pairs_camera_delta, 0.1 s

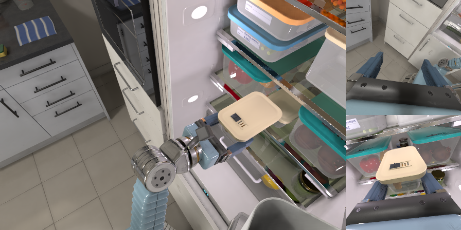R 149 34 548, 84 -32 43, 52 70 -49, 76. L -652 358 708, 51 -39 77, 86 28 -42, 94. Camera 938, -3 -55 -83

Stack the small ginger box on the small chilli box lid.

R: position x=-1 y=-9 z=-14 rotation rx=+0.1 ry=+0.1 rz=-0.1 grip=-5 | L: position x=+0 y=-9 z=-14
